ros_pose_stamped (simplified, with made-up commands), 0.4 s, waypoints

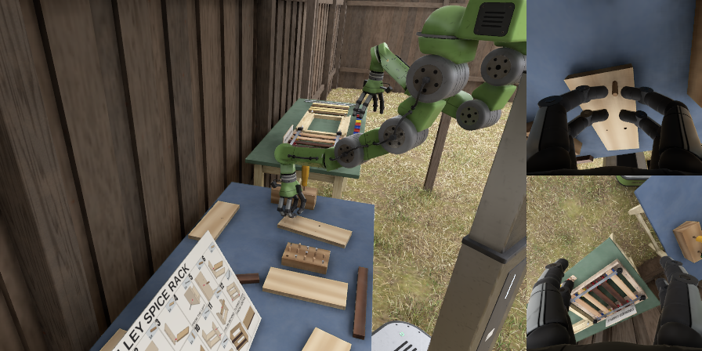R 601 -241 364, 6 1 -100, -3 100 1, 126, tips 18 -74 147, 18 74 147, -18 74 147, -18 -74 147. L 515 245 32, -20 -5 -98, 24 -97 0, 15, tips 18 15 131, 18 -16 131, -18 -15 131, -18 15 131. Base. Camera -386 1067 790, 72 -54 -43, -58 -81 3
right_pose: {position: {x: 0.6007, y: -0.2408, z: 0.3641}, orientation: {x: -0.014, y: 0.999, z: 0.003, w: 0.028}}
right_gripper: {position: 0.1261}
right_thumb: {thumb_x: 0.0184, thumb_y: -0.0738, thumb_z: 0.1467}
right_index: {index_x: 0.0184, index_y: 0.0737, index_z: 0.1467}
right_middle: {middle_x: -0.0184, middle_y: 0.0737, middle_z: 0.1467}
right_ring: {ring_x: -0.0184, ring_y: -0.0737, ring_z: 0.1467}
left_pose: {position: {x: 0.5153, y: 0.2445, z: 0.0324}, orientation: {x: 0.987, y: 0.121, z: -0.105, w: 0.015}}
left_gripper: {position: 0.0152}
left_thumb: {thumb_x: 0.0184, thumb_y: 0.0155, thumb_z: 0.1309}
left_index: {index_x: 0.0184, index_y: -0.0157, index_z: 0.1308}
left_middle: {middle_x: -0.0184, middle_y: -0.0153, middle_z: 0.1306}
left_ring: {ring_x: -0.0184, ring_y: 0.0149, ring_z: 0.1307}
base: {forward: 0.0000, left: 0.0000, turn_left: 0.000}

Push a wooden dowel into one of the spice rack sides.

right_pose: {position: {x: 0.6010, y: -0.2410, z: 0.3639}, orientation: {x: -0.014, y: 0.999, z: 0.000, w: 0.029}}
left_pose: {position: {x: 0.5159, y: 0.2420, z: 0.0499}, orientation: {x: 0.987, y: 0.121, z: -0.105, w: 0.015}}
left_gripper: {position: 0.0164}
left_thumb: {thumb_x: 0.0184, thumb_y: 0.0159, thumb_z: 0.1311}
left_index: {index_x: 0.0184, index_y: -0.0160, index_z: 0.1307}
left_middle: {middle_x: -0.0184, middle_y: -0.0156, middle_z: 0.1308}
left_ring: {ring_x: -0.0184, ring_y: 0.0152, ring_z: 0.1308}
base: {forward: -0.0002, left: 0.0003, turn_left: 0.000}
